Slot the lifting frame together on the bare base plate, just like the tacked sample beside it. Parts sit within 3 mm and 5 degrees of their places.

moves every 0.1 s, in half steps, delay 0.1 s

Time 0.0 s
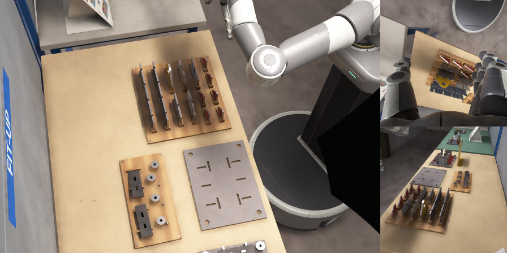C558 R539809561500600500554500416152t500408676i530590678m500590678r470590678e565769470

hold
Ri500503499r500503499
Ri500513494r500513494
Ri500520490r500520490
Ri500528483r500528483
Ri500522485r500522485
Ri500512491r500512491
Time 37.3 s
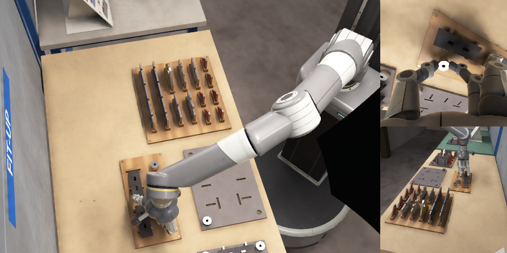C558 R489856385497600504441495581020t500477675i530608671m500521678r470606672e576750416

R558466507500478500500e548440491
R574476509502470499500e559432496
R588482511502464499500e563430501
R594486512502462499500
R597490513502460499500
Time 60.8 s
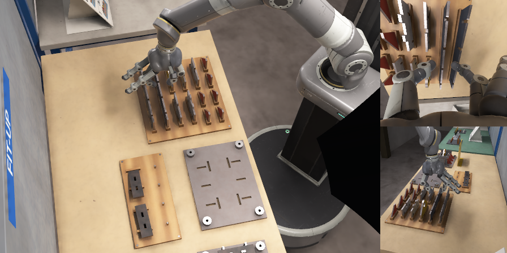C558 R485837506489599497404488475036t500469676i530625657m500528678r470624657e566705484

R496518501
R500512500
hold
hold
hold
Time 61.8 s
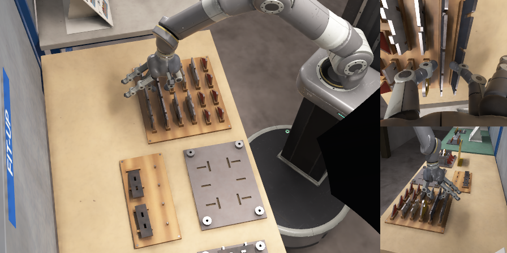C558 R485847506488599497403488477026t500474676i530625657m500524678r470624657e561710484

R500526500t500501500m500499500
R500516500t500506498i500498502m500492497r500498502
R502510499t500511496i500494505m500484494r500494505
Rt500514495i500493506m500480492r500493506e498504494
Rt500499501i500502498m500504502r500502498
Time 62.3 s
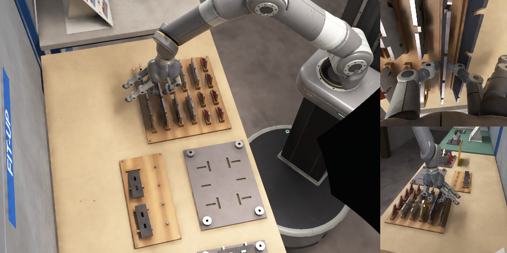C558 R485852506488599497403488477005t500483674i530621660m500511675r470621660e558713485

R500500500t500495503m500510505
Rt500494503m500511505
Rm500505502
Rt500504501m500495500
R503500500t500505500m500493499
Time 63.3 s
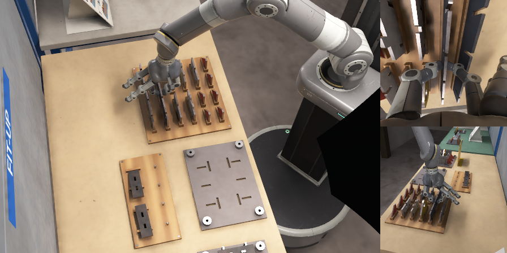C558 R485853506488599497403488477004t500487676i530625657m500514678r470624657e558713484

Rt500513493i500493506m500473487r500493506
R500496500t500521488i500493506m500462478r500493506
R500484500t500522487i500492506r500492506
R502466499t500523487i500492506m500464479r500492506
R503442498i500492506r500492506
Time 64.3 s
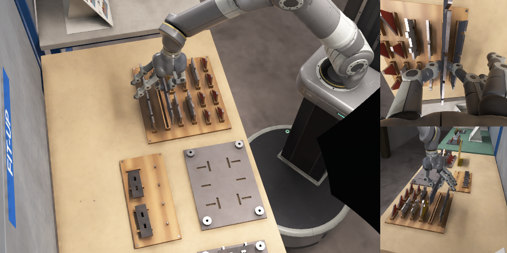C558 R491833496487599497404487477000t500488675i530604672m500510677r470604672e571701479

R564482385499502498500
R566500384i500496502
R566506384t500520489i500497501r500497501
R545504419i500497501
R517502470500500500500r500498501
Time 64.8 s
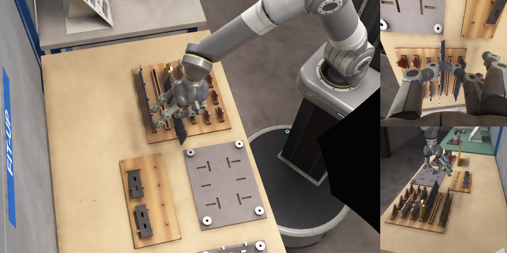C558 R508830464487599497403487478000t500491674i530596676m500507676r470596676e587693468

hold
Rm500468480
Rt500514492i500493503m500475486r500493503
Rt500508495i500491503m500484491r500491504
R500502497500500503500t500502498i500491503m500493496r500491503
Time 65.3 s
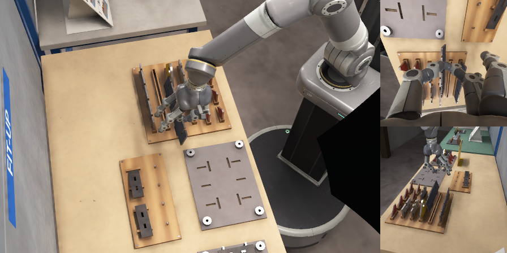C558 R509830463487599497403487478000t500490674i530591678m500507676r470592678e589692466

R501506492499500508500t500497500i500491503m500502500r500493502
R504512482498500514500t500497501i500506498m500503501r500506497
R505522474496500521500t500495502i500540477m500505503r500540477
R504538469494498525500t500497501m500502502
R506554468493498528500t500499501m500500501
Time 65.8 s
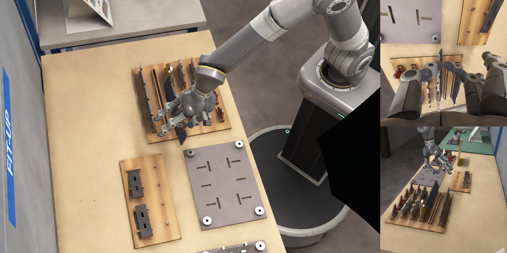C558 R509834458475597494406474478002t500486675i530607670m500511678r470608669e590692466

R505562474494500522500m500497500
R503560488497500512500t500501501
R502552496498500507500t500502500m500498500
R500536497t500502499i500500501m500494497
R502522499t500512494i500496503m500480489r500497503
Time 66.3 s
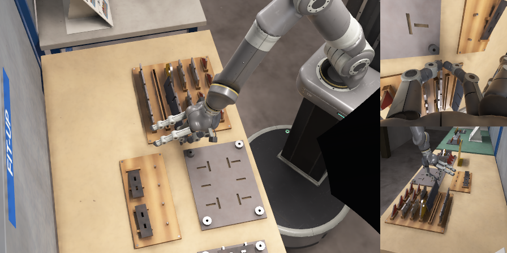C558 R510849454462592492410461479000t500486676i530624657m500509678r470624657e580696471

R502514499t500520490i500493506m500468481r500493506
R500508500t500520490i500493506m500470482r500492507
Rt500513493i500492506m500479488r500492506
Rt500507496i500492506m500487493r500492506
Rt500500499i500492506m500496498r500492506
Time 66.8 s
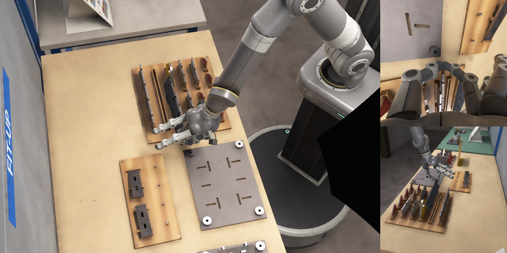C558 R510852454462592491410461479000t500488674i530615664m500505676r470615665e576699473

Rt500497500i500492505m500502501r500492505
R500500503i500492505m500502501r500495503
R500500507500498500500t500498501i500515488m500505502r500515488
R498500511t500498501m500503502
R496500511t500499501
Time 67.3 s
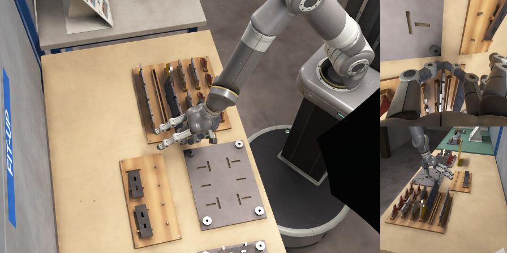C558 R510852455462592491411461478001t500484675i530614665m500509678r470616665e576698474

R497500510t500500501m500500501
R497500510t500501501m500498500
R496500511t500499500m500499499
R497500512t500505497i500498502m500487494r500499501
R498500511t500513493i500495504m500475486r500495504
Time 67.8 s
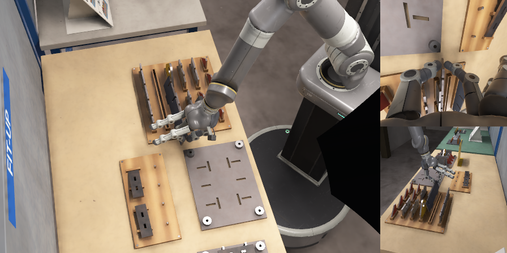C558 R509852457462592491411461478004t500483676i530624657m500511679r470624657e575699477

R498500511i500493506r500491507
R497500512t500515493i500492506m500474486r500492506
R495498514t500518492i500492506m500471484r500492506
R496498511i500492506r500492505
R496498511t500516493i500492505m500474486r500492505
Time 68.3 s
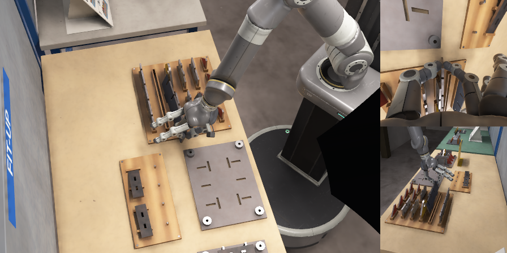C558 R508852460462592491411461478000t500485674i530614665m500508677r470614666e574699480

R496498511t500510496i500492505m500482492r500492505
R496498511t500510497i500492505m500484493r500492505
R497498512t500511496i500492505m500482492r500492505
R497500512t500514495i500492504m500478489r500491504
R496500511t500514494i500491504r500493503
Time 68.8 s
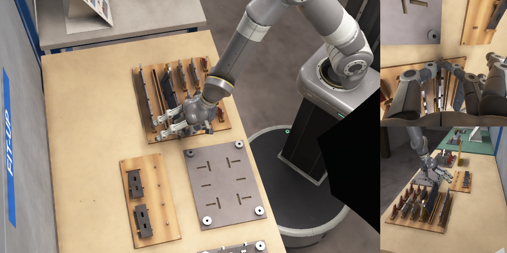C558 R507852463462592491411461478000t500484675i530602673m500508678r470601673e573699482

R496498511t500511495i500493503m500482491r500495502
R497498512t500512495m500481491r500497502
R497498512t500510496m500483492r500498501
R497500510
R497500510
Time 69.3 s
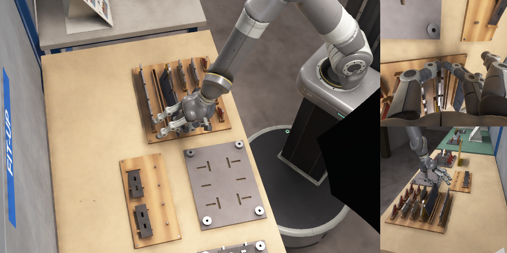C558 R506852466462592491411461478000t500484675i530594676m500508678r470594677e573699485

R498498511
R497498512
R497498512m500484492
R498498511
R498498511
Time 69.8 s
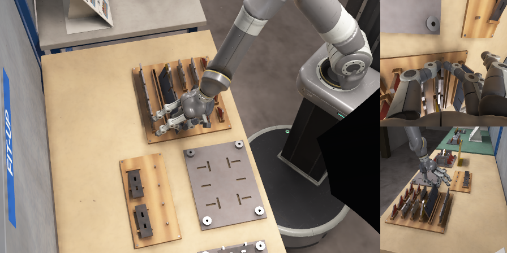C558 R505852469462592491411461478001t500484675i530594676m500508678r470594677e572699487

R498498511
R498498511
R498498511
R498498511
R498500514t500513494m500480490r500501500
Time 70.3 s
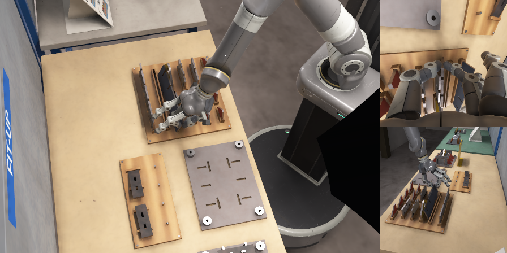C558 R504852472462592491411461478001t500484675i530594676m500508678r470594677e572699490

R496500515t500516493m500477488
R500498497t500518491m500473485
hold
hold
R501498502
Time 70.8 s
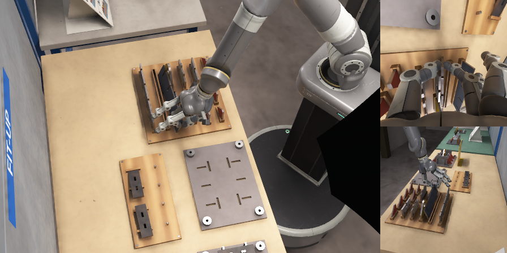C558 R504852472462592491411461478000t500485675i530594676m500508678r470595676e572699490

hold
hold
Rt500514494i500497502m500480490r500497501
R497498500t500510496i500498501m500484493
R494498499r500498500
R492498499i500501499r500501500
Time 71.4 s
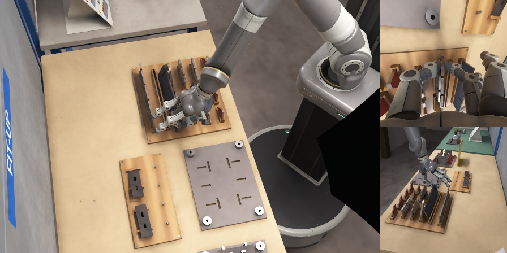C558 R504852472462592491411461478000t500484675i530592677m500508678r470593677e572699490

R493498500
R496498505
R497498510
R498498511
R500498510
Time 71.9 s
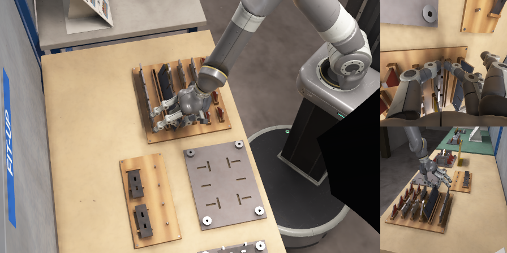C558 R502852473462592491411461479001t500484675i530593676m500508678r470594677e572700490

R504498505
R504500502
hold
hold
R501498502
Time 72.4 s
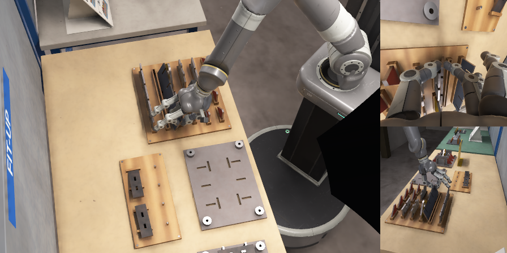C558 R503852474462592491411460478001t500484675i530593676m500508678r470594677e572700492

hold
Rt500507497m500490496
Rt500501499m500498499
Rt500499500m500501500
Rt500498500m500503500
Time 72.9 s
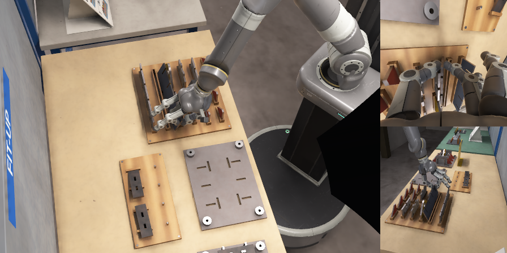C558 R503852474462592491411461478002t500483676i530593676m500508678r470594677e572700492

Rt500497500m500504500
Rt500494500i500506498m500508500r500506497
Rt500493500i500516492m500509500r500517491
Rt500496500i500517491r500517491
Rt500501500i500516490r500516490
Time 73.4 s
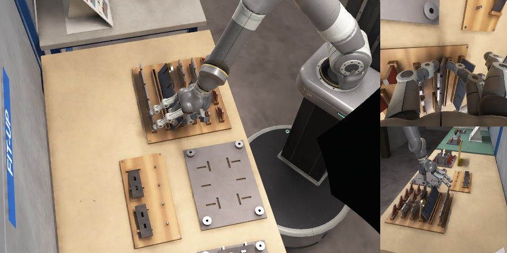C558 R503852474462592491411461478018t500476676i530603672m500517678r470605672e572699492

Ri500516489r500510492
Ri500513490r500506495
R502500499r500506495
R501500494i500503497r500506495
R502498486i500505496r500506495
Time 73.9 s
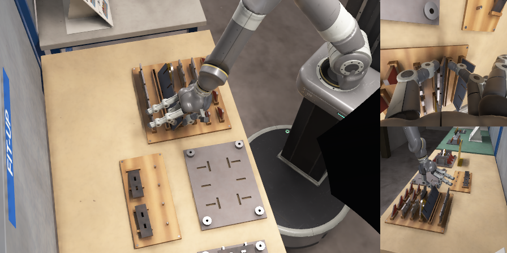C558 R503852474462592491411461478018t500478676i530621661m500520679r470615665e572699492

R500498480i500505496r500505496
R496498475
R492498476r500505496
R485496484r500505495
R484496492r500505496
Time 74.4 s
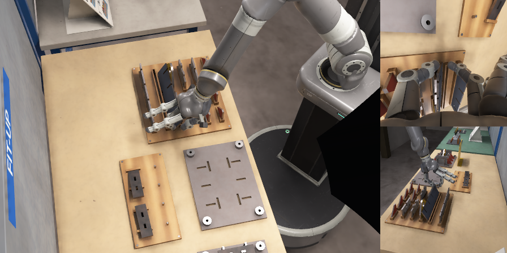C558 R502851468462592491411461479018t500478676i530624658m500520679r470621661e572700486

R488498497r500504496
R493500500
R497500500r500505496
Rr500503497
Rr500503497
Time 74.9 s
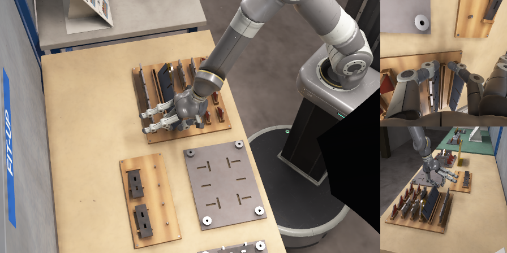C558 R499851468462592491411461478018t500478676i530623658m500520679r470623659e571700485

hold
R500500503
R498500507
R497500510
R497500512
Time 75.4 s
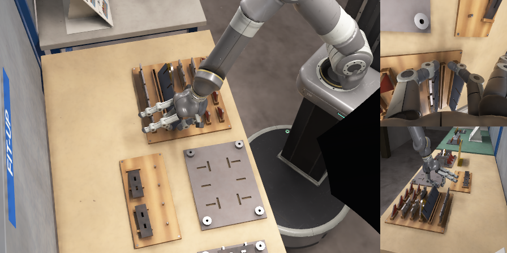C558 R499851468462592491411461478018t500478676i530623658m500520679r470625657e571700485

R498500514
R498500514
R497500512
hold
hold
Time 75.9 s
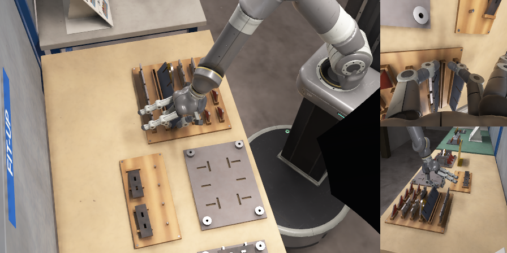C558 R499851471462592491411461479018t500478676i530623658m500520679r470625657e571700487

R502496499
R502490499
R502478499
R501464504
R502450519500500503500
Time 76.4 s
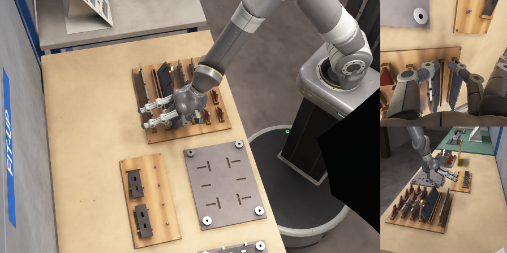C558 R499847471462592491411461479018t500478676i530623658m500520679r470625657e573699487

R502450533499500506500
R503468545499500508500
R504486549498500507500
R503492550496500508500
R504492549497500510500
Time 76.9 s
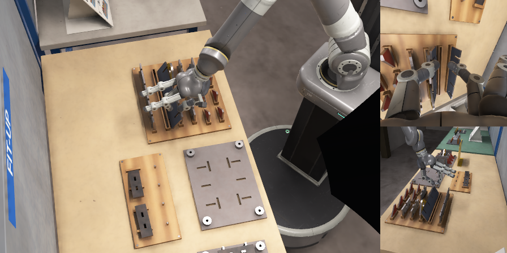C558 R499838481456589490413455479018t500478676i530623658m500520679r470625657e581693496

R505496551497500510500
R505500554497500510500
R503502558496500511500e514512572
R505504556497500512500e515512566
R507510560497500512500
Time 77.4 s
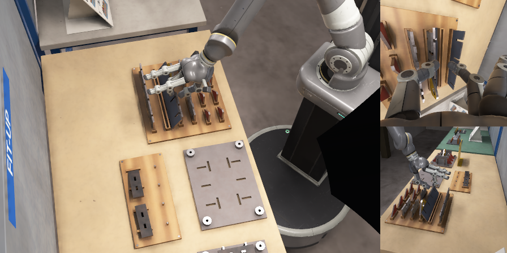C558 R501838496448584488418446480018t500478676i530623658m500520679r470625657e586694516

R507518567497500512500
R503524558496500511500
R502526536498500507500
R502524516
R501518504
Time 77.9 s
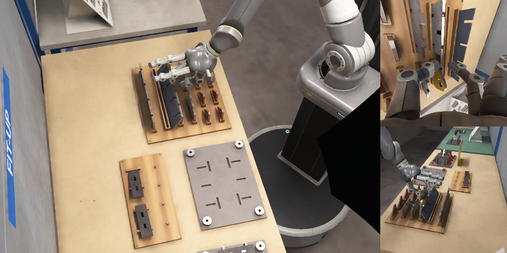C558 R502843510441579486423439481018t500478676i530623658m500520679r470625657e588701536

R500510500
hold
R502500499
hold
hold
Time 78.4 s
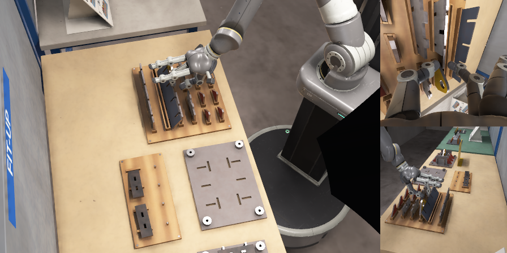C558 R502845510440579486423439481018t500478676i530623658m500520679r470625657e587703537

R496508501498500504500
R490518497496500505500
R482528496
R475534494
R477528492
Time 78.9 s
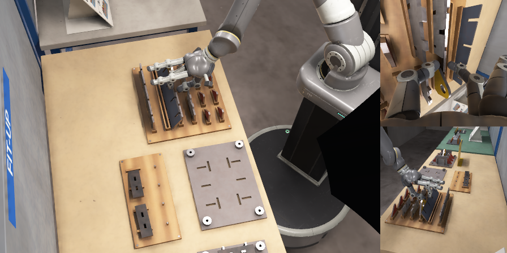C558 R499850509439578485424437482018t500478676i530623658m500520679r470625657e583708540

R486520498
R492510499
R496506498
R498504497
hold
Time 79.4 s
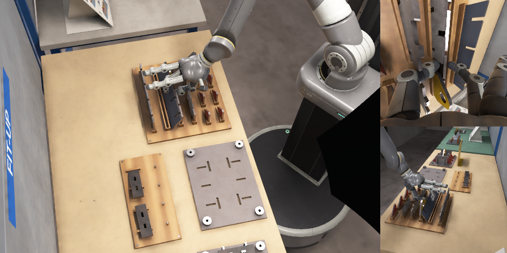C558 R495854508439578485424437482018t500478676i530623658m500520679r470625657e578712540

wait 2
R498500501t500505500m500494499
hold
Rt500505500m500494500
Rt500505500m500495500
Rt500505500m500496500
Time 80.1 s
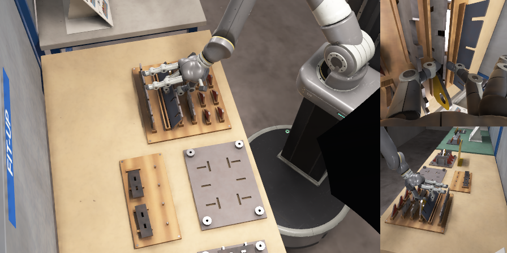C558 R495854508439578485424437482009t500482676i530623658m500514678r470625657e577712540

Rt500505500m500495500
Rt500501500i500501499m500498500
Rt500509496i500499501m500485493r500496503
Rt500518491i500496503m500472484r500493506
Rt500524487i500492506m500464477r500493506
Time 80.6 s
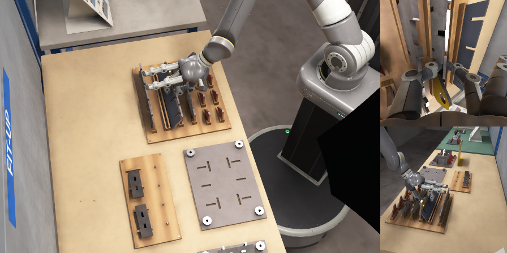C558 R495854508439578485425437482001t500486676i530622659m500511678r470622659e577712540

R500498500502500499500i500492507m500465479r500492506
R499494498504500495500t500523488i500492506m500464479r500492506
R496488498503500488500i500492505r500492506
R492482499504500482500i500492505m500465479r500492505
R489478498506500475500i500492505r500492505
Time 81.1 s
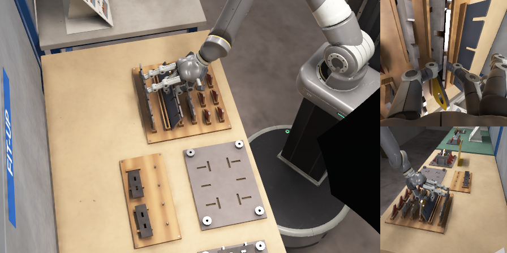C558 R494853508444582486420443481000t500487675i530610669m500509677r470611668e576710536

R486472495509500468500i500492505r500492505
R485466494509500466500i500492505r500492505
R485466494509500466500r500492504
R485470496509502466500
R485474496509500468500
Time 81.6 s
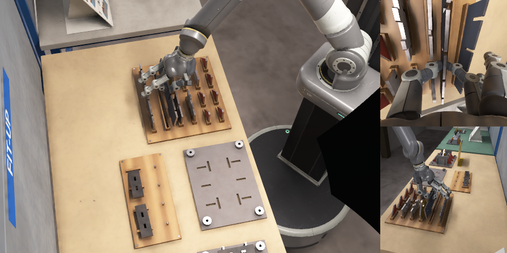C558 R492848507471596492407471478000t500487675i530599675m500509677r470599675e572703514

R489472498508500474500r500497501
R493464500505500484500
R497438500504500492500
R504416495
R516416471
